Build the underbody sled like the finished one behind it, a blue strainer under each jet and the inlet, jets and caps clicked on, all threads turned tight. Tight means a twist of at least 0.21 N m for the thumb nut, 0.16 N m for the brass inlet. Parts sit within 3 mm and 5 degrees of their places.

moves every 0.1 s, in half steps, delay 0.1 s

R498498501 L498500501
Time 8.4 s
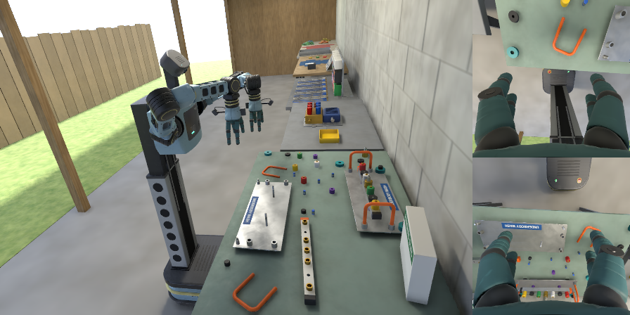C525 R487615549500600500519500598112t519434631i519566631m481566631r481434631e430558499 L513628615500600500481500402112t519566631i519434631m481434631r481566631e494583688

R498494501 L498494501
R498482501e503482500 L498482501e502484499
R497464500e503464500 L497462500e502464499
R496446501e501448502 L497446500e502448499
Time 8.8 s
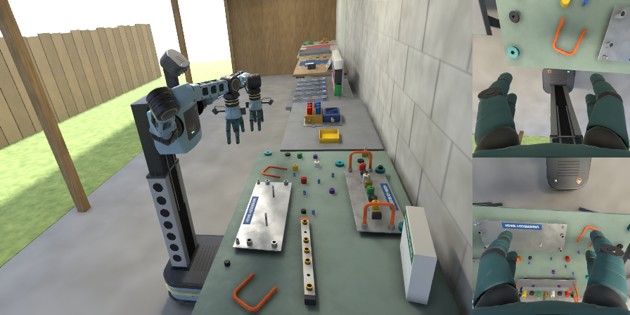C525 R487613549500600500519500598112t519434631i519566631m481566631r481434631e430558499 L514626615500600500481500402112t519566631i519434631m481434631r481566631e494583688

R496434501e500442503 L496434501e500442497
R497436503e500444503 L497436503e499444498
R498444501e503448503 L498442501e500448497
R498452501e503452500 L498452501e502452499
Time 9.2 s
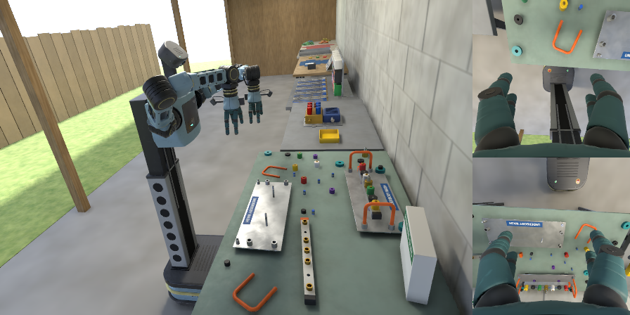C525 R487602550500600500519500598112t519434631i519566631m481566631r481434631e430548499 L513615615500600500481500402112t519566631i519434631m481434631r481566631e494573688

R498452501e503450500 L498452501e502452499
R498454501e503450500 L498454501e500452500
R497464500e504456499 L498464501e501456502
hold
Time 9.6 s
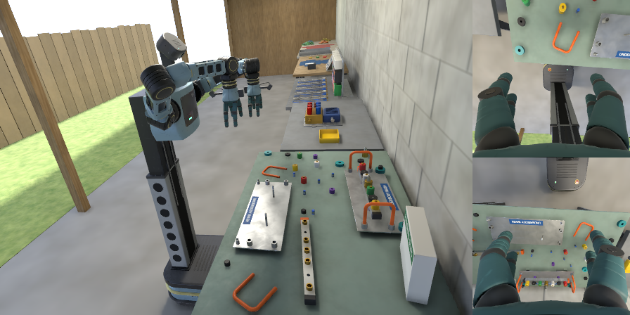C525 R487594550500600500519500598112t519434631i519566631m481566631r481434631e430540499 L514607615500600500481500402112t519566631i519434631m481434631r481566631e494564688

R497492500
R498498501 L497498500
hold
hold
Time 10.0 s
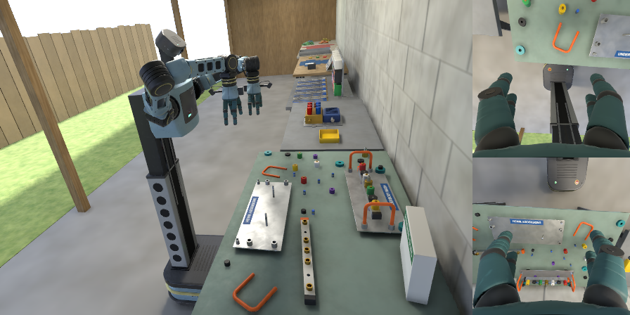C525 R487593549500600500519500598112t519434631i519566631m481566631r481434631e430536499 L514606615500600500481500402112t519566631i519434631m481434631r481566631e494561688

hold
R494506487500502500500t500508500i500492500m500492500r500508500 L500512510t500492500i500508500m500508500r500492500
R495518468500506500500t500512500i500488500m500488500r500512500 L504530520t500488500i500512500m500512500r500488500
R491538432500512500500t500511500i500489500m500489500r500511500 L510562538500502500500t500489500i500511500m500511500r500488500
R490556402500518500500t500511499i500490499m500490499r500510499 L515588553t500489500i500511500m500511500r500489500
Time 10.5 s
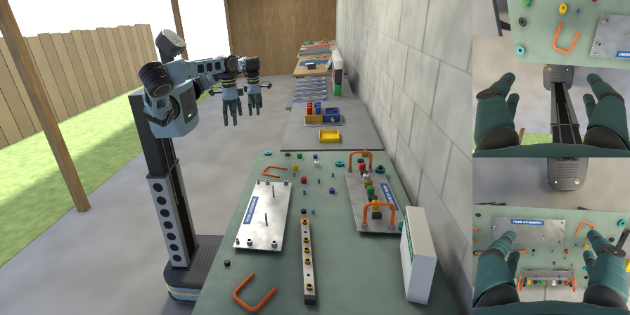C525 R487594547500600500520500598101t519442632i519559632m481559632r481441632e429537497 L514608616500600500481500402102t519559631i519441632m481441632r481560631e494562689

R487570376500522500500t500511500i500489500m500489500r500511500e448578436 L519612567500504500500t500489500i500511500m500511500r500489500
R487578364499524498500t500511500i500489500m500489500r500511500e442592439 L519624574500504500500t500489500i500511500m500511500r500489500
R485582358497524500500t500512500i500488500m500488500r500512500e440600446 L520630579t500489500i500511500m500511500r500489500
R485582358497524500500t500512500i500489500m500489500r500511500e442602457 L522632580500504500500t500489500i500511500m500511500r500489500
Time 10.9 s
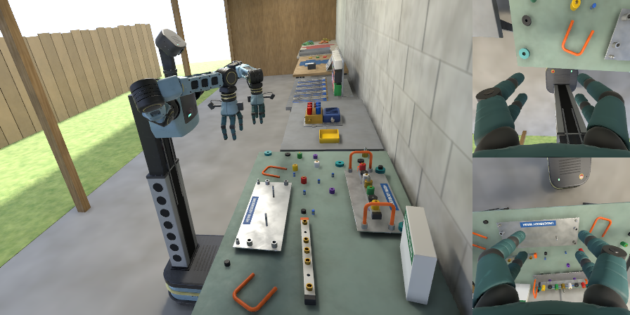C525 R486605528500600501532499595075t519456631i519546631m481546631r481454631e420549488 L517625626500600500479500402075t519545631i519454631m481454631r481546631e492570698

R485582358497526500500t500512500i500489500m500489500r500511500 L522630580500504497500t500489500i500511500m500511500r500489500
R485582358497526500500t500512500i500488500m500488500r500512500 L522630580500504497500t500495500i500511500m500511500r500489500
R486584356496526501500t500507500i500488500m500488500r500512500 L522628578500504497500t500495500i500505500m500505500r500495500
R486584356496524501500t500505500i500493500m500493500r500507500 L522624575i500505500m500505500r500495500
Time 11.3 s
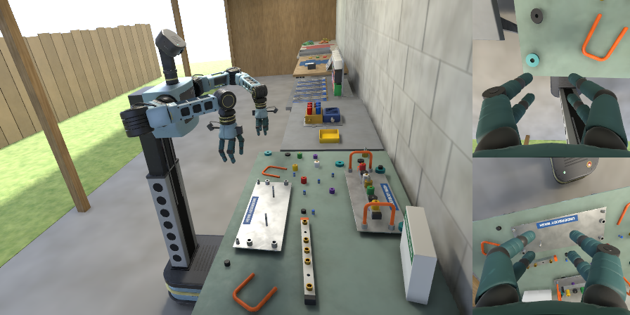C525 R483619504500600502545498589046t519471631i519533631m481533631r481467631e409568481 L522648640500600500477500403050t519532631i519466632m481466632r481534632e487579707

R486582359496524501500t500504500i500494500m500494500r500506500 L519608564500504500500t500491498i500512497m500512497r500488497
R485578365497524500500t500505499i500493498m500493498r500507498 L515590553t500498499i500502499m500502499r500498499
R485570378497522500500t500513496i500481494m500481494r500519494 L508564532t500501500i500499500m500499500r500501500
R486558398496518498500t500499500i500499500m500499500r500501500 L503542516500500497500
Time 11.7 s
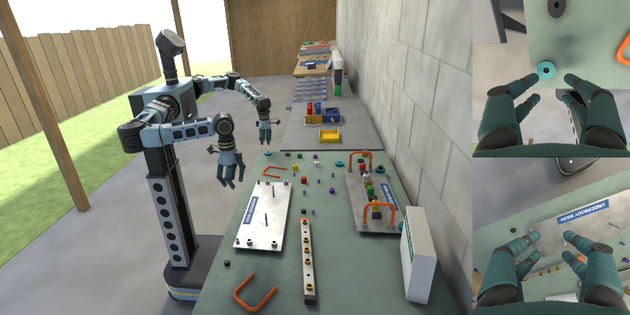C525 R481634480500600502558499582031t519477631i519524631m481524631r481476631e404579480 L525668651499600500475500403035t519526630i519475630m481475630r481525630e484586710

R491540425494514499500t500496501 L499524506
R494524451
R495510475497504500500 L498504501
hold
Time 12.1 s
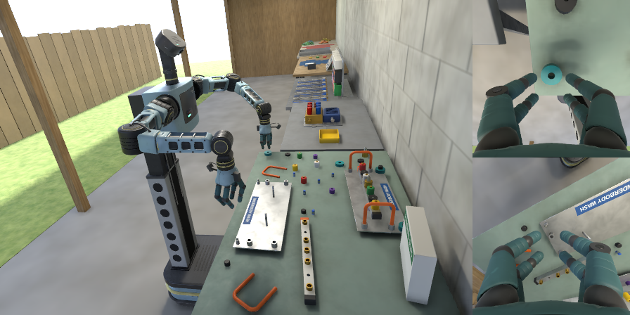C525 R480642465500600501565499576028t519478631i519521631m481521631r481479631e405579480 L526674653500600500475500403041t519529631i519471631m481471631r481529631e484588709

hold
R498498501
hold
hold
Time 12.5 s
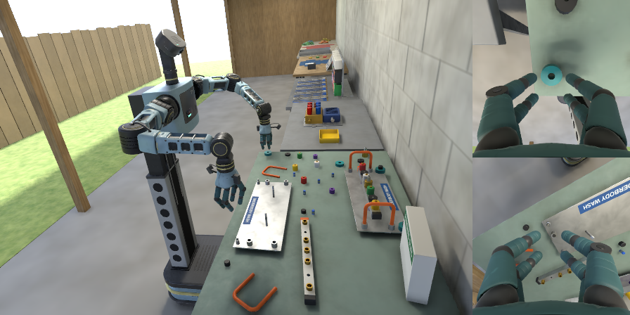C525 R479643463500600500565500576030t519477631i519523631m481523631r481477631e405579480 L526674653500600500475500403041t519529631i519471631m481471631r481529631e484588709

hold
hold
R497496503 L498498504
R495496504
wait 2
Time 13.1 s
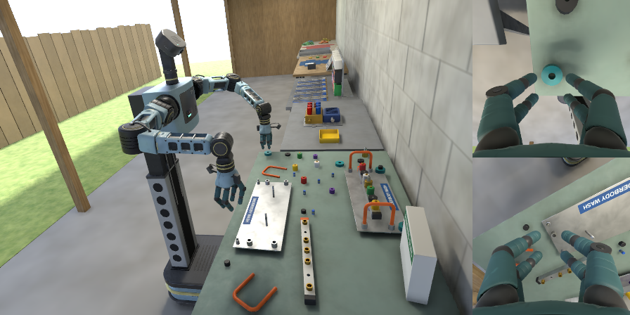C525 R479643463500600500565500576030t519477631i519523631m481523631r481477631e405579480 L526674653500600500475500403041t519529631i519471631m481471631r481529631e484588710

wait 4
L498514501e508500491
L500530500
L502546499
L502552499
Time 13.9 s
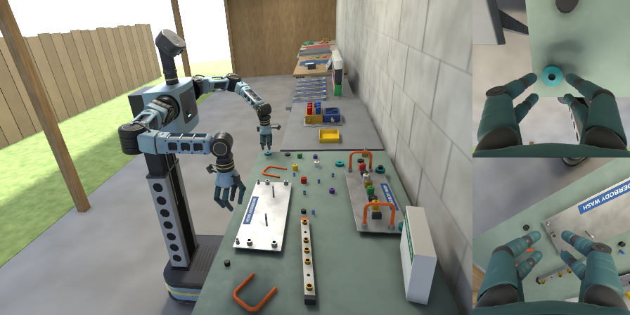C525 R479643464500600500565500576030t519477631i519523631m481523631r481477631e404579480 L526676653500600500475500403041t519529631i519471631m481471631r481529631e484588709

L500548500
L498538501t500494500i500506500m500506500r500494500
Lt500488500i500512500m500512500r500488500
L498508501t500496500i500503500m500503500r500497500
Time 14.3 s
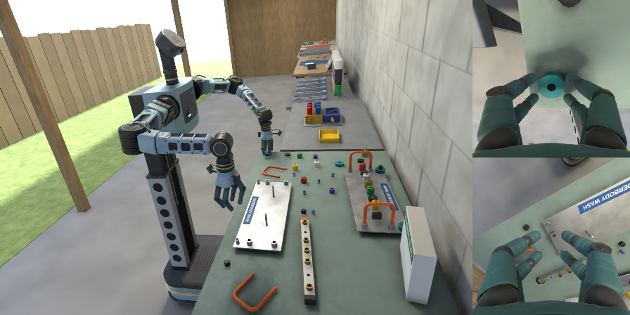C525 R479643463500600500565500576030t519477631i519523631m481523631r481477631e404580480 L527685653500600500475500403039t519528631i519472631m481472631r481528631e486592706

Lt500494498i500510497m500510497r500490497
L498500501t500489496i500520493m500518493r500482493
Lt500482493i500528488m500527488r500473488
Lt500486495i500523491m500520492r500480492
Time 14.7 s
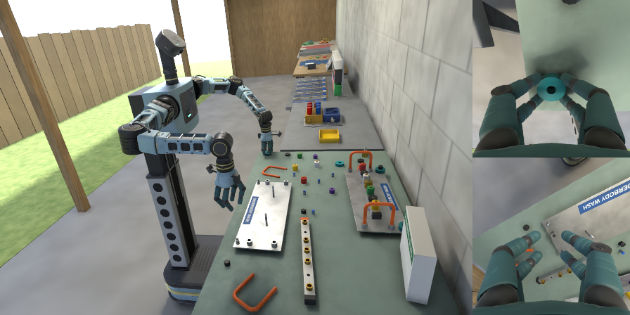C525 R479643464500600500565500576030t519477631i519523631m481523631r481477631e404580480 L527686653500600500475500403025t519520630i519479630m481481630r481519630e486592706

Lt499489496i500518493m500516494r500484494
Lm500515494
hold
L498496501
L497482500
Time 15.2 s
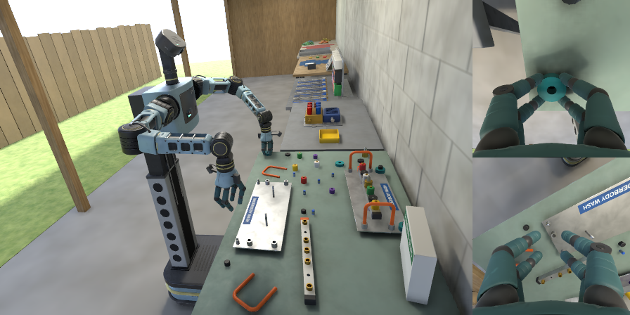C525 R479643464500600500565500576030t519477631i519523631m481523631r481477631e404580480 L527686653500600500475500403021t520519630i519482630m481483629r481517629e486592706

L497466490
L488456453500498500500
R497498503 L478456407498494501500
L469462368498490501500
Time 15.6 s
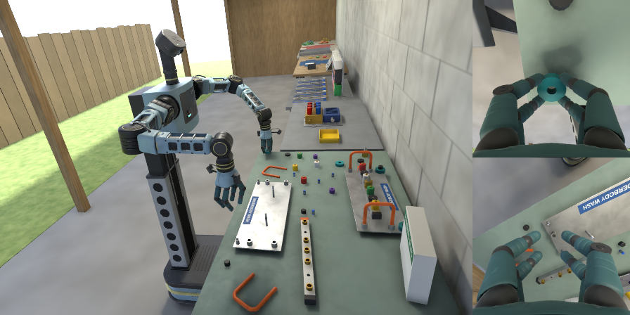C525 R479642464500600500565500576030t519477631i519523631m481523631r481477631e404580480 L526681648500600500476500403021t520519630i519482630m481483629r481517629e486591706

L466468347500490500500e553502407
L462474340500488500500
L461474338500488500500i501518492
L461476338498488501500i501518492m501515494r501484494
